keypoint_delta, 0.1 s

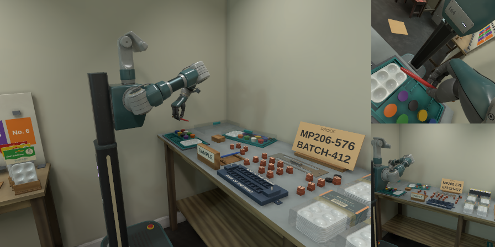R -51 332 1425, 0 100 0, -76 0 -66, 5, tips 15 37 125, 24 58 126, 6 57 125, -10 42 56, -22 42 51. Base. Camera 488, -1 25 97, 100 4 0

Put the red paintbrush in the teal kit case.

R478541532497501496501501508t501512496i499494498m500495498r500499501l501499501 B500500500
